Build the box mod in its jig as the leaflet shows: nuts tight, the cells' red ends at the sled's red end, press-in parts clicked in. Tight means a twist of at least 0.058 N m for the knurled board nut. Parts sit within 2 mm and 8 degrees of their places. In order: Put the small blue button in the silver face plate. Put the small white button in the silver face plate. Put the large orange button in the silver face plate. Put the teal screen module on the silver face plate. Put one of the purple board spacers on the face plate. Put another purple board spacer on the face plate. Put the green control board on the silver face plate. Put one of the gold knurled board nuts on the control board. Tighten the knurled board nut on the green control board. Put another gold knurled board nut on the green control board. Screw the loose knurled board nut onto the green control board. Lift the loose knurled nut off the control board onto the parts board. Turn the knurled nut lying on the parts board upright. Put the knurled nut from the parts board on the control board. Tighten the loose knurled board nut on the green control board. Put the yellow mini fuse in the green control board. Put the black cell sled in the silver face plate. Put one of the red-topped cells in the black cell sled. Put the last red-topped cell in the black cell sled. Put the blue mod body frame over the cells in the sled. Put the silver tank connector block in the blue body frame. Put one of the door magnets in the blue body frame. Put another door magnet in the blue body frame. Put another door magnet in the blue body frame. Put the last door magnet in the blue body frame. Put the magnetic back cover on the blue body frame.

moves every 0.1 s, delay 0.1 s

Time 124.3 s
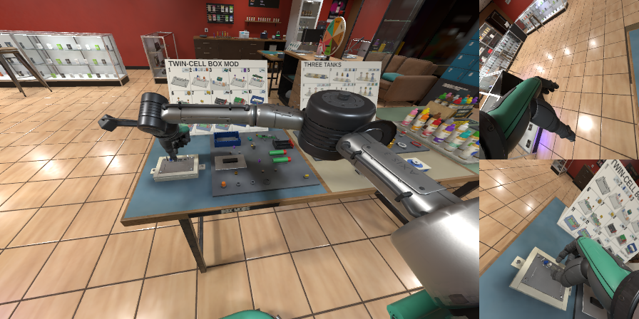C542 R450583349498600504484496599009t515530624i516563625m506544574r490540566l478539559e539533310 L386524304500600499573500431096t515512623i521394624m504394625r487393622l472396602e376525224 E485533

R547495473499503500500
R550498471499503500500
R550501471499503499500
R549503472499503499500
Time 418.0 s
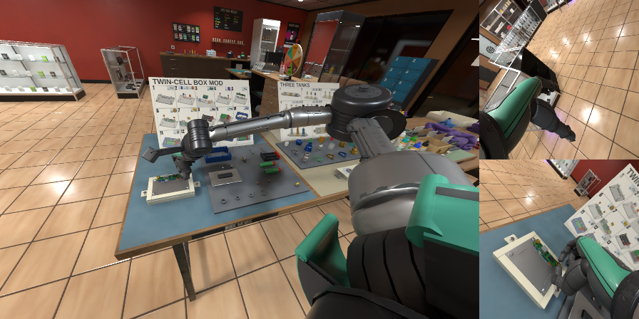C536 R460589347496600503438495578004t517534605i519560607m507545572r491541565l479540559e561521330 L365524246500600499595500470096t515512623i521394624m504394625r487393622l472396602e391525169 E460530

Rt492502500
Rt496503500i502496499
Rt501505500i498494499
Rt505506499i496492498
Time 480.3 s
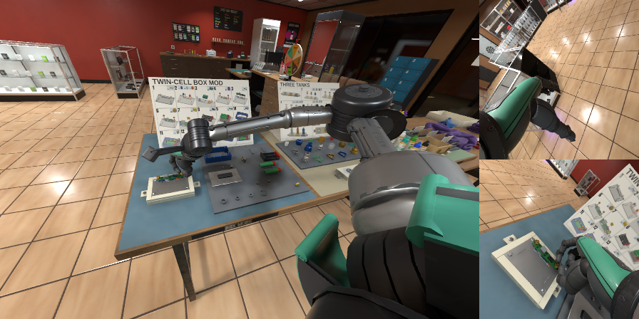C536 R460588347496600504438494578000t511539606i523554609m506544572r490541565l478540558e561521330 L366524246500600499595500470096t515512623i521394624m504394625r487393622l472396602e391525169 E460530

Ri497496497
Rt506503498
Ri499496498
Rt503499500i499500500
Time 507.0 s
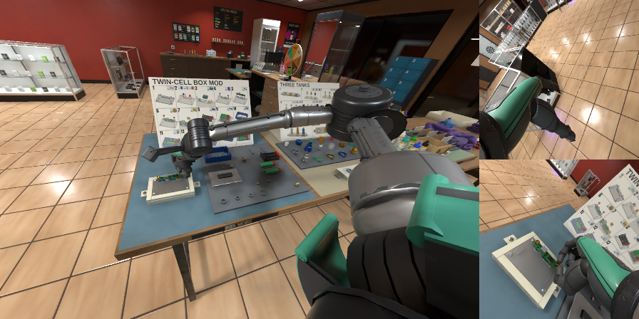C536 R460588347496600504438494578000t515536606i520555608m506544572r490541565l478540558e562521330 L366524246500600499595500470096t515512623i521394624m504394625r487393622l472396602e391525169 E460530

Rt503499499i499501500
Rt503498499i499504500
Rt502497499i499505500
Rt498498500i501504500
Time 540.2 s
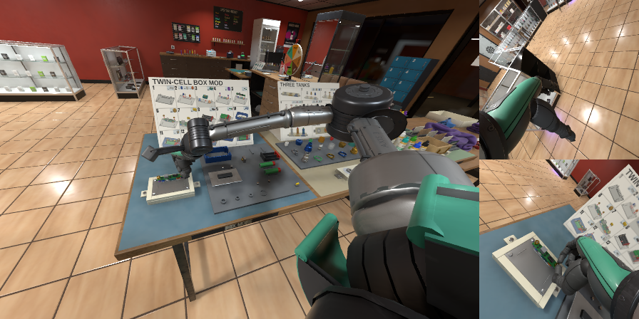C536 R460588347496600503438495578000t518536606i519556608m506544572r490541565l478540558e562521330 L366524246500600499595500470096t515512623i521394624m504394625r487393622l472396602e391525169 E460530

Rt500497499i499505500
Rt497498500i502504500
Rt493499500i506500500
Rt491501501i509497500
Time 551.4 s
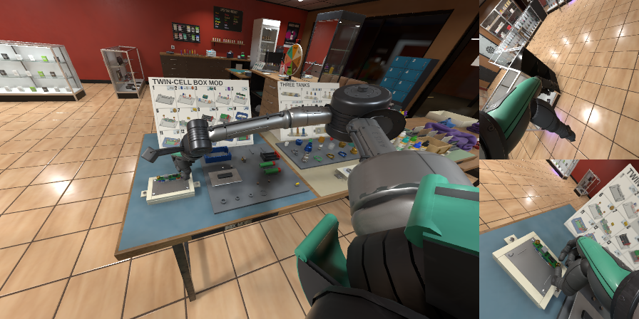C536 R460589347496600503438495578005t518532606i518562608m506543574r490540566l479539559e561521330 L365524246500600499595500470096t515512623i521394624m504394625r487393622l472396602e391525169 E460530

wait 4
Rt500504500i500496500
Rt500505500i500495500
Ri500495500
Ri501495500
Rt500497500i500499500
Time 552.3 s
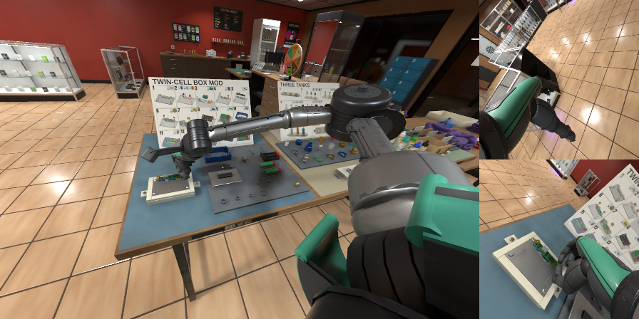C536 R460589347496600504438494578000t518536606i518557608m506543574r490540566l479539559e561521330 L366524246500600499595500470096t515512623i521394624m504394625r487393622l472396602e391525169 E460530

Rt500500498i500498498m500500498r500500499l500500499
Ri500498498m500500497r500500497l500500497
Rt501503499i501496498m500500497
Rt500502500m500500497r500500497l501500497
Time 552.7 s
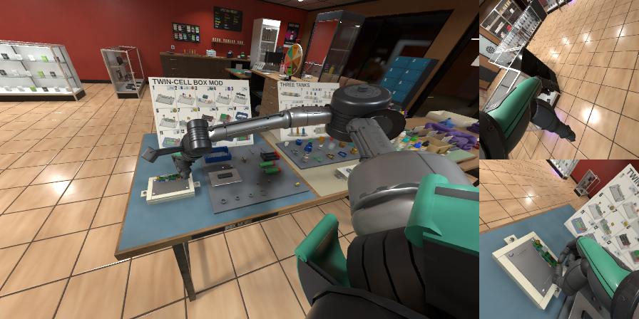C536 R460589347496600503438495578000t518535605i519556607m507543572r490540563l479539557e561521330 L366524246500600499595500470096t515512623i521394624m504394625r487393622l472396602e391525169 E460530

Rm500500497r500500497l501501498
Rt500503499m500500497l501501498
Rm500500497r500501498l500501498
Rm500500497r500501498
hold
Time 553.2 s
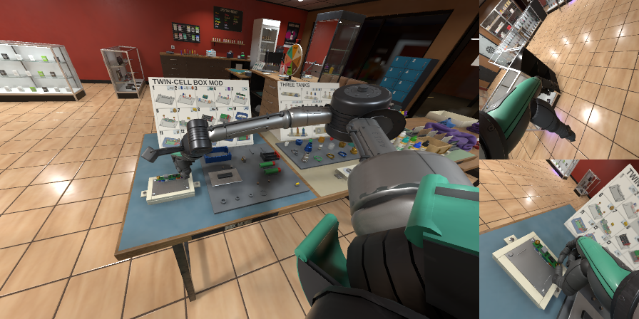C536 R460588347496600503438495578000t518535606i519556607m507544567r490540560l479540554e561521330 L366524246500600499595500470096t515512623i521394624m504394625r487393622l472396602e391525169 E460530

hold
Rm500501499r500501499l500500499
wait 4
Ri500498499m500500501r500500501l500500501
Rt500499500i500503500m500500502r500500502
Rt500498500i501505500m500500503r500499503l500499502
Rt497498500i503504500m500500503l501499502
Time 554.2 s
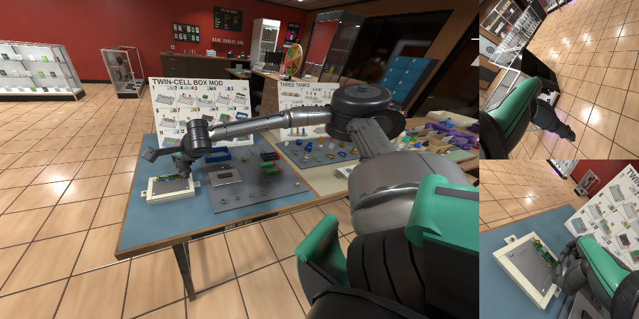C536 R460588347496600503438495578000t517535605i519557607m507544567r490541560l478540554e561521330 L366524246500600499595500470096t515512623i521394624m504394625r487393622l472396602e391525169 E460530

Rt494499500i506501500r500500502l501500502
Rt492501500i508497500m500500502r500500502l500500502
Rt493502500m500500502
Rt497503500i502495500
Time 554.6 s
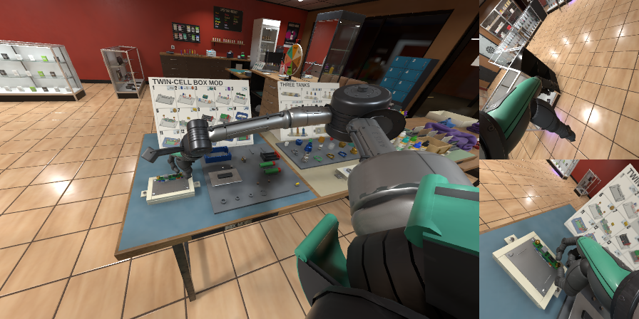C536 R460589347496600504438494578002t511535605i527559608m507544570r490541563l478540556e561521330 L366524246500600499595500470096t515512623i521394624m504394625r487393622l472396602e391525169 E460530

Rt502505499i497493498r500500501
Rt505506499i495492498m500500501l501500501
R501500497i495492497r500500501
Rt504503499i495493497
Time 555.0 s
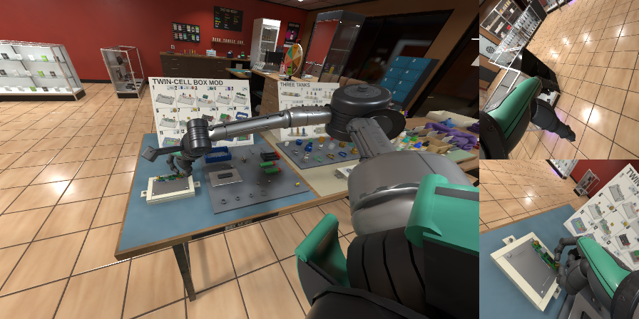C536 R460589347496600503438495578000t511540605i525553608m507544571r490541564l479540557e561521330 L366524246500600499595500470096t515512623i521394624m504394625r487393622l472396602e391525169 E460530

Ri497497498m500500501r500500501
Rt505501499i497497498
Rt506500499i497497498
Rt507501499i497497498
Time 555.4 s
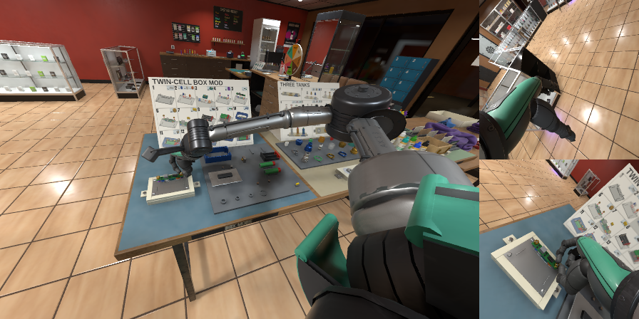C536 R460588347496600504438494578000t511540605i523554608m507544572r490541565l479540558e561521330 L365524246500600499595500470096t515512623i521394624m504394625r487393622l472396602e391525169 E460530

Rt507501499i497497498l500500501
Rt507502499
Rt507502499
Rt505498501i499501500
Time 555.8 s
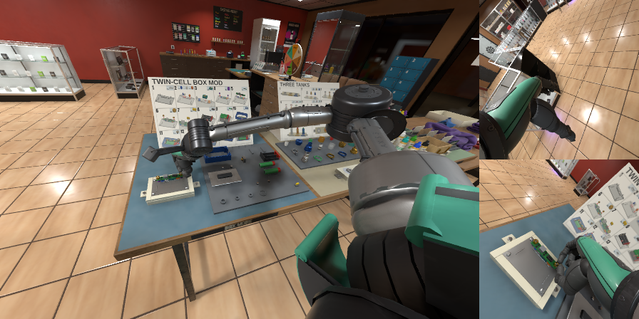C536 R460590350496600504439494579000t515538605i519555608m507544572r490541565l479540559e561523332 L365526249500600499595500470096t515512623i521394624m504394625r487393622l472396602e390527172 E460530

Rt505497500i499504500
Rt505496500i500506500
Rt500497499
R500499500t495499500i504501500
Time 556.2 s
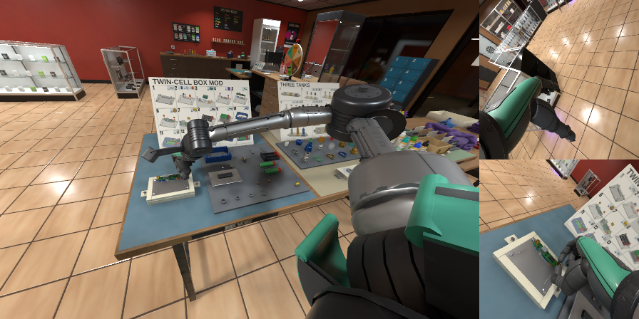C536 R460589347496600503438495578003t520534605i518559608m507544572r490541565l479540559e561521330 L365524246500600499595500470096t515512623i521394624m504394625r487393622l472396602e391525169 E460530

Rt491500500i508498499
Rt490502501i508496500
Rt494502500i505496499
Rt499504499i500495499
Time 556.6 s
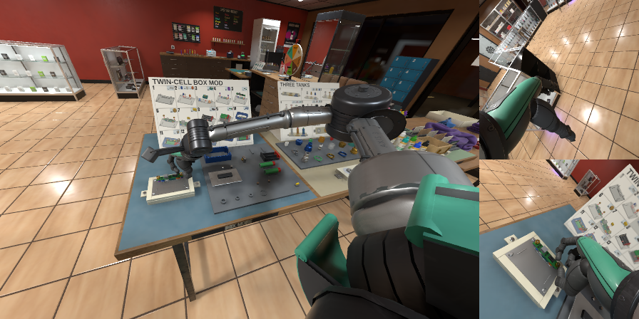C536 R460588347496600503438495578001t509535606i527557608m507544572r490541565l479540559e561521330 L366524246500600499595500470096t515512623i521394624m504394625r487393622l472396602e391525169 E460530

Rt504506499i497494499
Rt505507499i496493499
Rt504504500i497496499
Rt504503499
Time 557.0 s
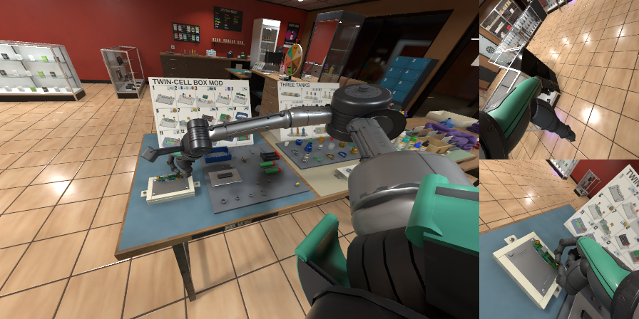C536 R460588347495600504438494578000t511538606i526553608m507544572r490541565l479540559e561521330 L366524246500600499595500470096t515512623i521394624m504394625r487393622l472396602e391525169 E460530

Rt505503498i497497497
Rt505503498i496497497
Rt506503498i496497497
Ri496496498
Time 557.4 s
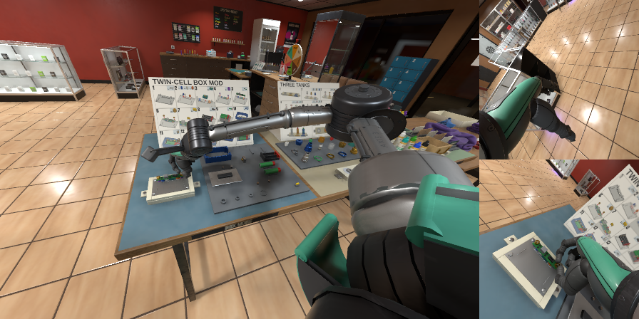C536 R460588347496600503438494578000t514537606i522555608m507544572r490541565l479540559e561521330 L366524246500600499595500470096t515512623i521394624m504394625r487393622l472396602e391525169 E460530

Rt506504498
Ri499496498
hold
Rt503499499i500502500
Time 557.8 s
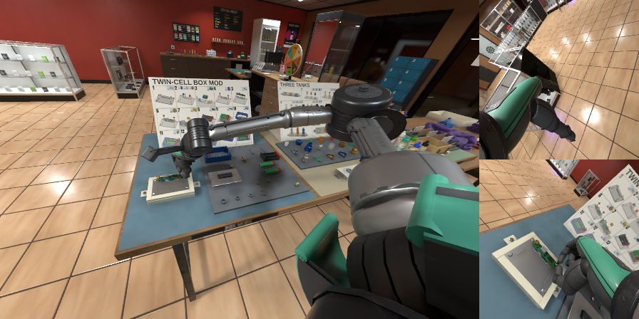C536 R460588347495600504438494578000t517536606i519555608m507544572r490541565l479540559e561521330 L366524246500600499595500470096t515512623i521394624m504394625r487393622l472396602e391525169 E460530

Rt503497499i499505500
Rt501497499
Rt496498500i502503500
Rt492500500i507499500
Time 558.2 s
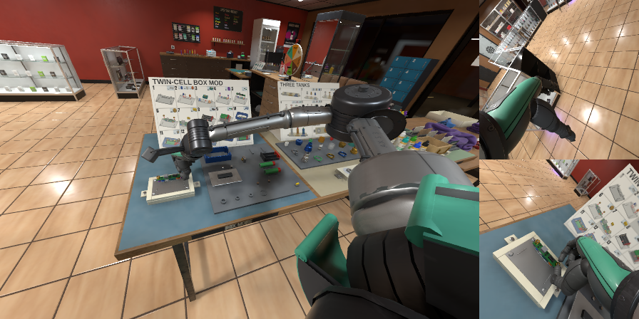C536 R460588347496600503438495578004t519533605i519560608m507544572r490541565l479540559e561521330 L365524246500600499595500470096t515512623i521394624m504394625r487393622l472396602e391525169 E460530

Rt490502500i509497500
Rt492502500i506496500
Rt497503500i502495499
Rt502505499i497494498
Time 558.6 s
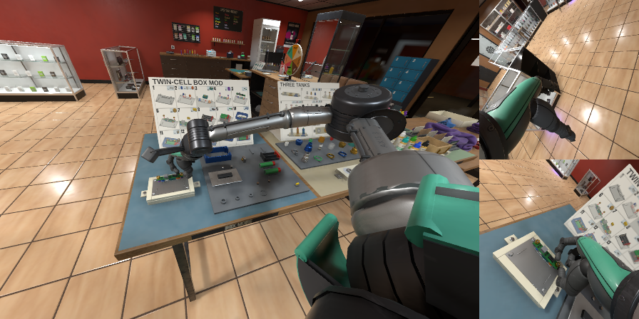C536 R460588347496600503438495578001t509535605i527557608m507544572r490541565l479540559e561521330 L366524246500600499595500470096t515512623i521394624m504394625r487393622l472396602e391525169 E460530

Rt505507499i496493498
Rt505505499
Ri497497499
Rt505503498i497497498
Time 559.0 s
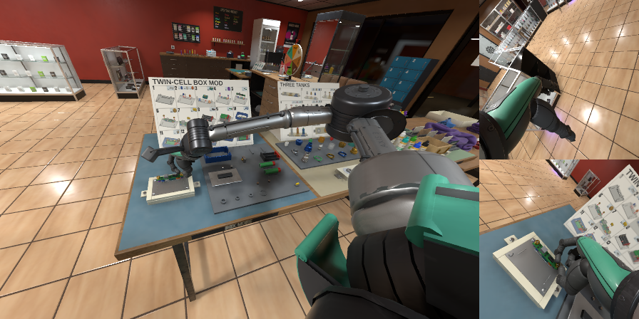C536 R460588347495600504438494578000t511538606i525553608m507544572r490541565l479540559e561521330 L366524246500600499595500470096t515512623i521394624m504394625r487393622l472396602e391525169 E460530

Rt505503498i496497498
Rt506503498
Ri497497497
Rt506504497i498496497
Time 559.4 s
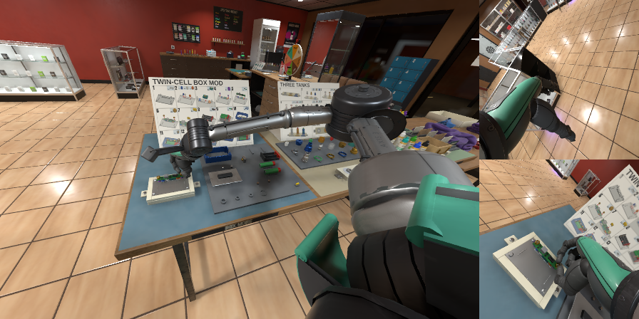C536 R460588347496600504438494578000t515536606i521555608m507544572r490541565l479540559e561521330 L366524246500600499595500470096t515512623i521394624m504394625r487393622l472396602e391525169 E460530

hold
Rt504504498i499496498
Rt502499500i499501500
Rt502498500i499504500
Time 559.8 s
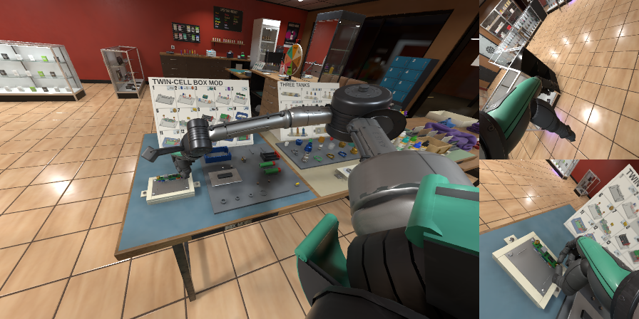C536 R460588347496600503438495578000t518536606i519556608m507544572r490541565l479540559e561521330 L365524246500600499595500470096t515512623i521394624m504394625r487393622l472396602e391525169 E460530

Rt501497500i499505500
Rt498498500i501504500
Rt494499500i505501500
Rt490501500i508498500
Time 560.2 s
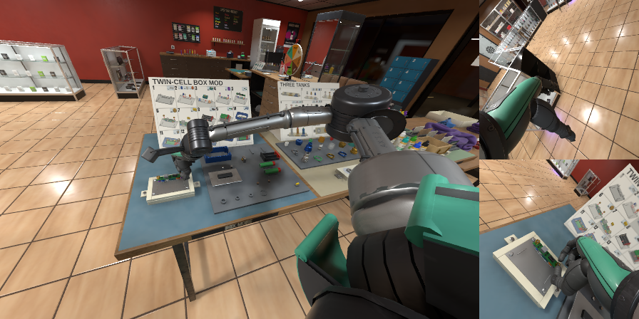C536 R460588347496600503438495578004t518533606i519560608m507544572r490541565l479540559e561521330 L366524246500600499595500470096t515512623i521394624m504394625r487393622l472396602e391525169 E460530

Rt491502500i508496500
Rt495503500i504495500
Rt500505499i499494499
Rt504506499i496493498
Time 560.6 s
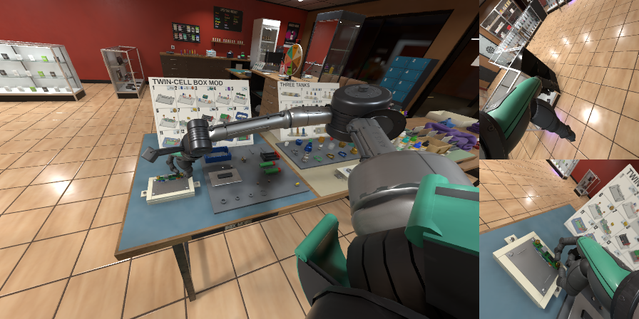C536 R460588347496600503438495578000t509537605i527555608m507544572r490541565l479540559e561521330 L366524246500600499595500470096t515512623i521394624m504394625r487393622l472396602e391525169 E460530

Rt505505499
Ri497497498
Rt505503499i497497498
hold
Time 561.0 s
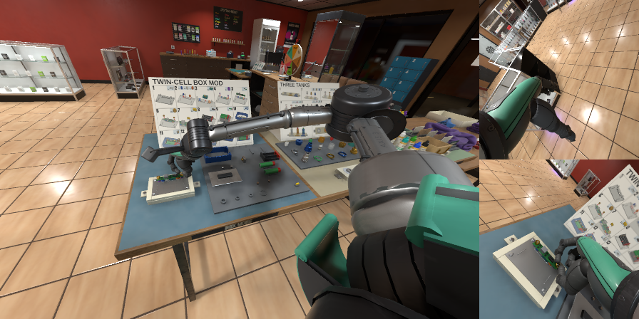C536 R460588347496600504438494578000t511538606i524554608m507544572r490541565l479540559e561521330 L366524246500600499595500470096t515512623i521394624m504394625r487393622l472396602e391525169 E460530

Rt506503498i497496497
Ri497496497
Rt506503497i496496497
Rt506504498i497496498
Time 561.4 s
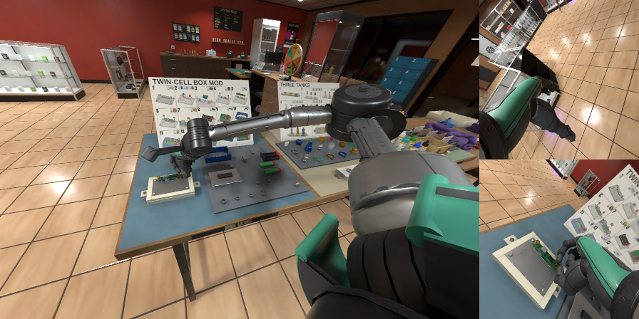C536 R460588347496600503438494578000t514536606i521555608m507544572r490541565l479540559e561521330 L365524246500600499595500470096t515512623i521394624m504394625r487393622l472396602e391525169 E460530

hold
Rt503500499i499500500
Rt502499499i499503500
Rt502497499i499505500
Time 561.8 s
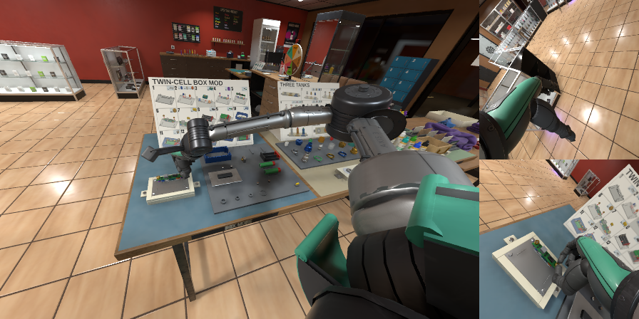C536 R460588347496600503438495578000t519536605i519556608m507544572r490541565l479540559e561521330 L365524246500600499595500470096t515512623i521394624m504394625r487393622l472396602e391525169 E460530

Rt500497500i500504500
Rt496498500i504502500
Rt491500500i507499499
Rt490502500i509497500
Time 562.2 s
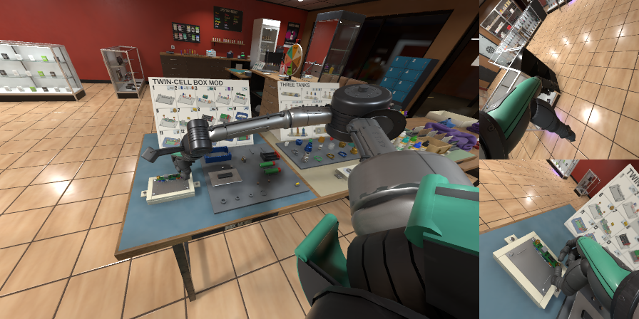C536 R460588347496600503438495578004t515533605i522560608m507544572r490541565l479540559e561521330 L366524246500600499595500470096t515512623i521394624m504394625r487393622l472396602e391525169 E460530

Rt493503500i505496500
Rt498504500i501495500
Rt503506499i497494498
Rt505507499i496493498
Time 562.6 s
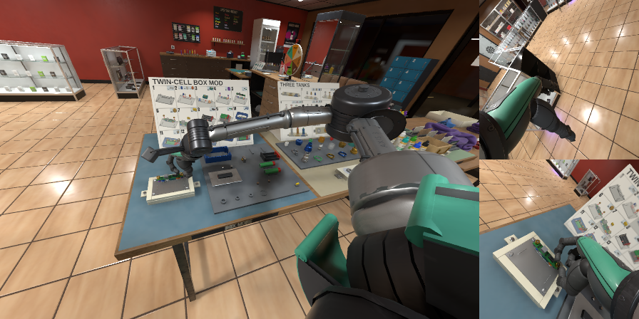C536 R460588347496600503438495578000t510538605i526554607m507544572r490541565l479540559e561521330 L366524246500600499595500470096t515512623i521394624m504394625r487393622l472396602e391525169 E460530

Rt505504499
Ri497496498
Rt505503498
Rt505503498i496497497
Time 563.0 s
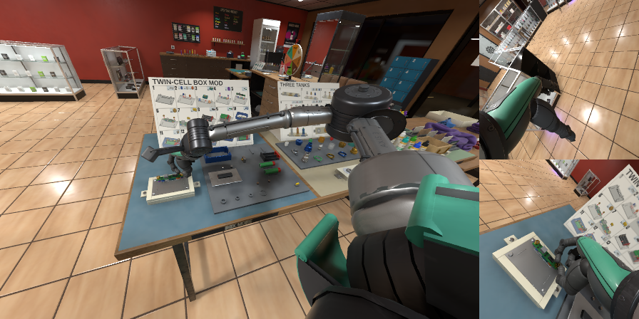C536 R460588347495600504438494578000t512537606i525554608m507544572r490541565l479540559e561521330 L365524246500600499595500470096t515512623i521394624m504394625r487393622l472396602e391525169 E460530

Rt505503498i496497497
Rt505503497i496496497
Rt505504498i497496498
Rt506504498
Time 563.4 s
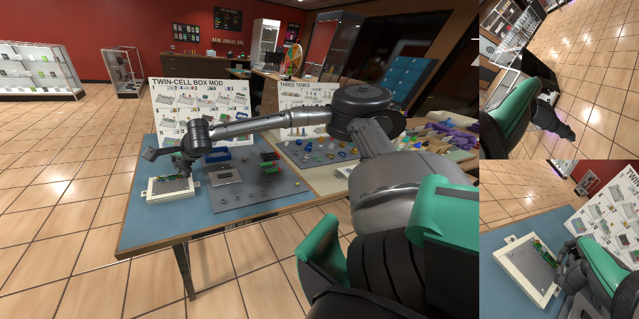C536 R460588347496600503438494578000t515536606i520555608m507544572r490541565l479540559e561521330 L365524246500600499595500470096t515512623i521394624m504394625r487393622l472396602e391525169 E460530

hold
Rt503499500i500501500
Rt502498499i499504500
Ri499505500
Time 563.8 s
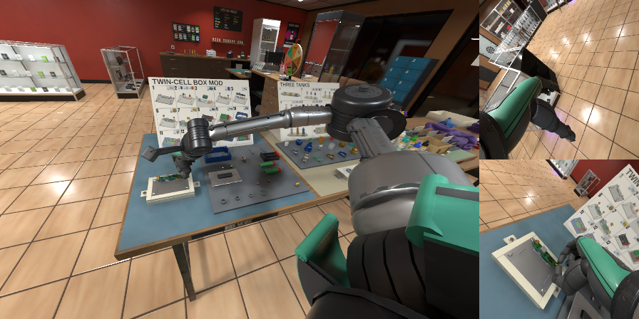C536 R460588347496600503438495578000t519535606i519557608m507544572r490541565l479540559e561521330 L365524246500600499595500470096t515512623i521394624m504394625r487393622l472396602e391525169 E460530

Rt498498500i502504500
Rt493499500i506500499
Rt490501501i509497500
Rt491502500
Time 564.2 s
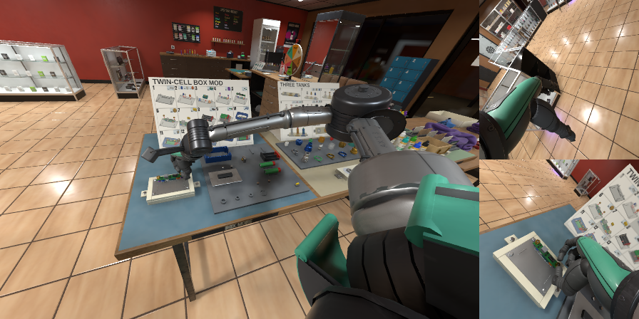C536 R460588347496600503438495578003t513534605i524559607m507544572r490541565l479540559e561521330 L366524246500600499595500470096t515512623i521394624m504394625r487393622l472396602e391525169 E460530

Rt496503500i503496500
Rt501505499i498494499
Rt504507499i496493498
Rt505505499
